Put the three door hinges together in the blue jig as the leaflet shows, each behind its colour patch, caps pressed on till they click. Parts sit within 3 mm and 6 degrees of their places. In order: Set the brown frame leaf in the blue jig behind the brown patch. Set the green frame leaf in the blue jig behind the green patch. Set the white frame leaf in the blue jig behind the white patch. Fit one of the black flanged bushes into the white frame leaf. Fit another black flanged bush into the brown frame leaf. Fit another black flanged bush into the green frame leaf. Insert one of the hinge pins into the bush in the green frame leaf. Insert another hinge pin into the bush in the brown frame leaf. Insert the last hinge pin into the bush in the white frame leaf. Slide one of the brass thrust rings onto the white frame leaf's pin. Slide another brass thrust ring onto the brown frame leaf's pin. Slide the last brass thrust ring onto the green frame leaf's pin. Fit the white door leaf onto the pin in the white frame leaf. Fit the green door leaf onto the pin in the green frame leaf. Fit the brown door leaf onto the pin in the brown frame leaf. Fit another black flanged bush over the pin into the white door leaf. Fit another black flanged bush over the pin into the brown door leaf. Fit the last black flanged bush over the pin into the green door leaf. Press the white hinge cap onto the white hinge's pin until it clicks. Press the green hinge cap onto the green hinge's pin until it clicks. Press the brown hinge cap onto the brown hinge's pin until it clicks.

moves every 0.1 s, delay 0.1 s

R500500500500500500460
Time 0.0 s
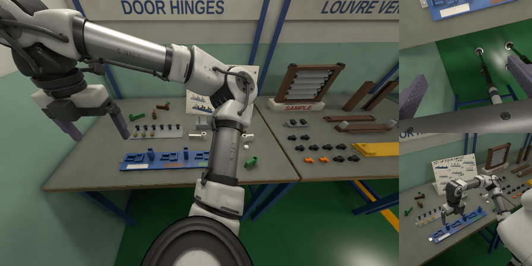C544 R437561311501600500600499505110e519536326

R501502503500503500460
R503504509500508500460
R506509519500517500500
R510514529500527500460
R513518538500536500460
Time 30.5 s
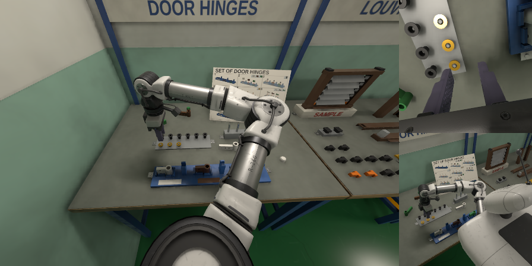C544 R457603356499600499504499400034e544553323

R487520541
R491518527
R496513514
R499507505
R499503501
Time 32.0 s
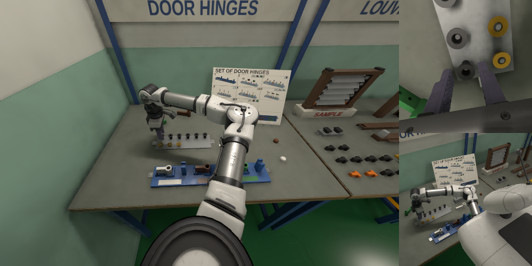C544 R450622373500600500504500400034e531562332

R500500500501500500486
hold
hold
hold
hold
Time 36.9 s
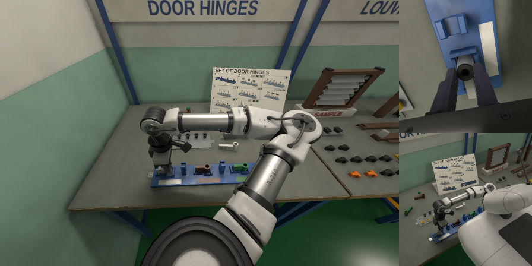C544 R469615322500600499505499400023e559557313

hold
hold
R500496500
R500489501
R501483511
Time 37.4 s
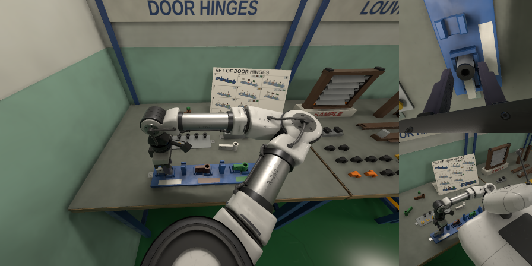C544 R469615322500600499505499400035e559556313

R503480526
R505482541
R506489553
R507496559
R508501562
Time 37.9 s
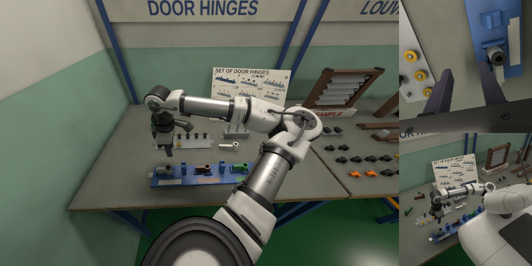C544 R471606339500600499505499400035e557555314

R508506560501500499500
R507511557
R505513546
R503513530
R502510515
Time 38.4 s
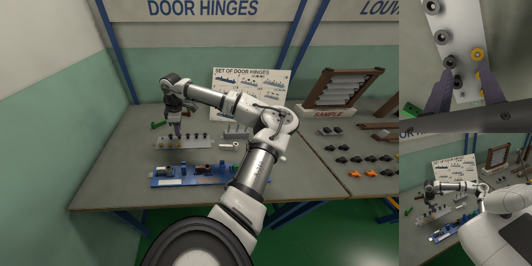C544 R474610369500600498505498400035e550558321

R501505505
R500502501
hold
hold
R499505501501500500500
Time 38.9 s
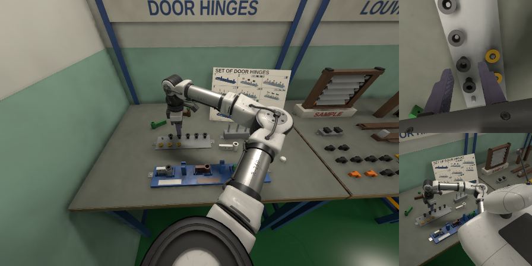C544 R475612373500600499505499400035e549560322

R497511502
R496517503
R496518503
R497515502501500501500
R499511500
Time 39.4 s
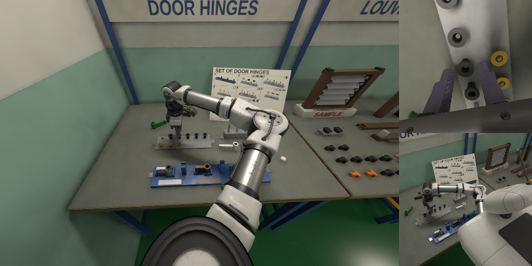C544 R473619374500600500505500400035e548563323

R500505500
hold
hold
R500500500500500500486
hold
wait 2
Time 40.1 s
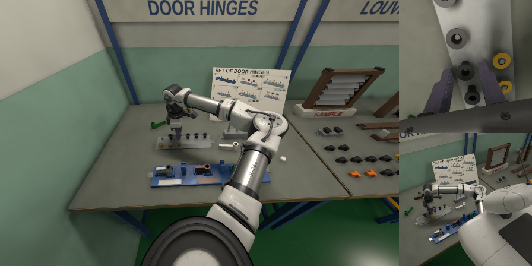C544 R473621374500600501505501400035e548564323

hold
hold
R500500500500500500497
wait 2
R500494500
R500488500
R501484499
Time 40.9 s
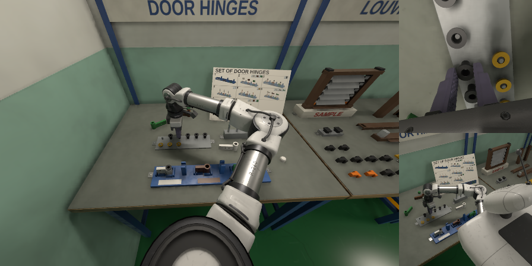C544 R473620374500600501505501400023e548564323

R503483496
R509480486
R516477476
R524478465e528493476
R529481457
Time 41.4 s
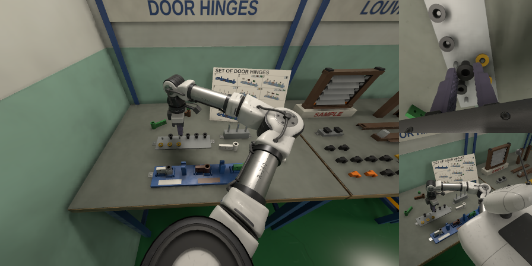C544 R478609366500600501505501400023e553559318

R532485453
R533488452
R534491451
R534493451
R532497453500501500500
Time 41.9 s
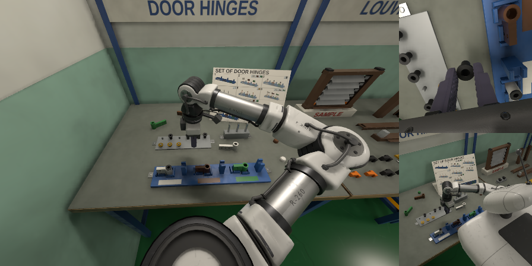C544 R495602341500600502505502400023e572557298

R529501457
R521505468
R513507481
R506505492
hold
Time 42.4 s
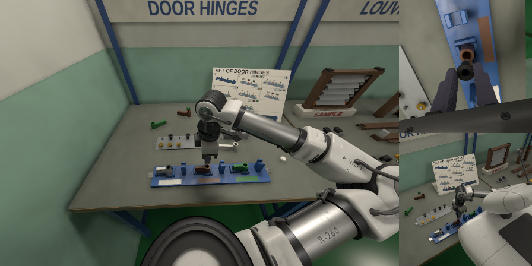C544 R506603324499600502504502400023e583561277

hold
hold
R500507500499500499500
R500513501498500499500
R500513501
R500511500499500500500
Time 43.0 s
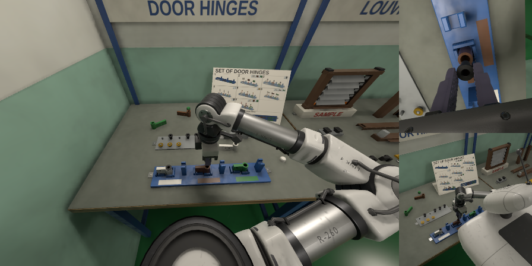C544 R507606324500600500504500400023e583562277

R500509500
R500507500
R500507500
R500507500
R500508500
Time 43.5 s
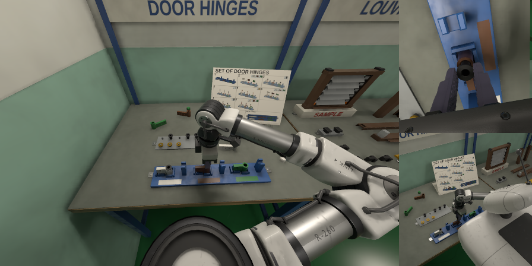C544 R507611324500600499504499400023e583564278

R500509500
R500509500
R500506500
R500503500
hold
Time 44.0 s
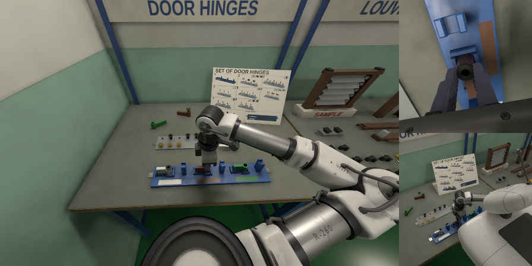C544 R507615324500600499504499400023e584566278

hold
R500501500500500500513
hold
hold
hold
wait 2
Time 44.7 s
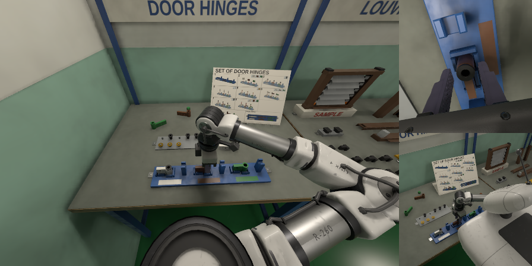C544 R507616324500600500504500400036e584566277

R500496500
R500488501
R498482510
R495479526
R492483541
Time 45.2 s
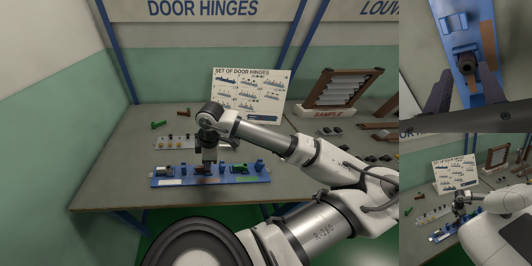C544 R507611326500600500504500400036e583564279

R489489553
R488496558
R488501560
R489506559
R489510556
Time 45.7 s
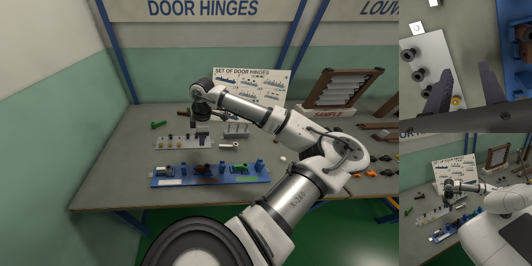C544 R501606353500600499504499400036e572560299

R491513545
R494514529
R498511515
R499505506501499500500
hold
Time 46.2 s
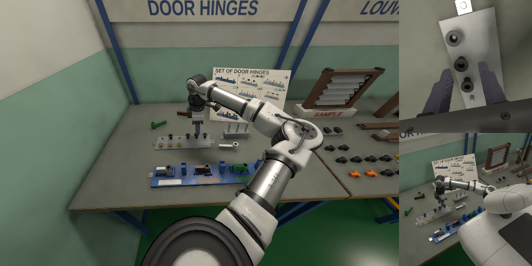C544 R497612373500600499504499400036e562562311

hold
hold
R499506501
R497511502501500500500
R496516503
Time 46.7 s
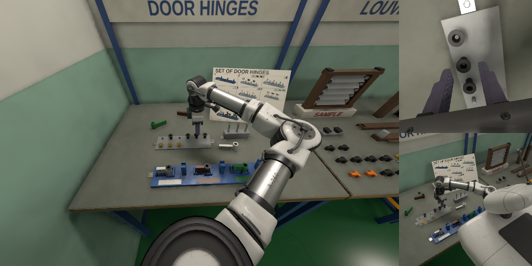C544 R497614374500600500505500400036e562563312

R497518503
R498516502
R499511500
hold
hold
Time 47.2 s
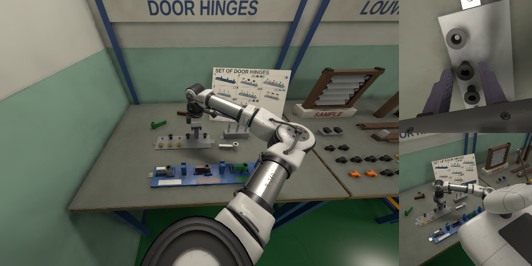C544 R495621375500600500505500400036e561567313

R500500500500500500485
hold
hold
hold
hold
hold
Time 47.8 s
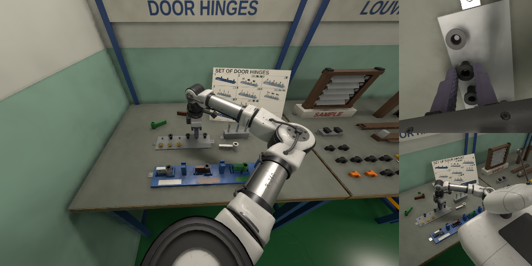C544 R495622375500600500505500400023e561567313

hold
R500500500500500500497
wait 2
R500495500
R500489500
R501484499
R503483497
R511481490e509495490
R519480481
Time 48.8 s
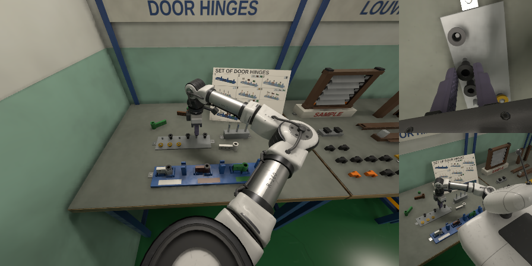C544 R496616374500600500505500400023e562564312

R529480472
R535482465500501500500
R539485461
R541488460
R541490460e525491446
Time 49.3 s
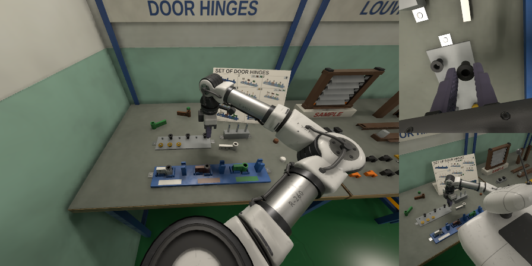C544 R512606359500600501504501400023e575561295

R541492460e521485441
R541494459500500499500
R541496459
R539499462e511506445
R536502466e504493445
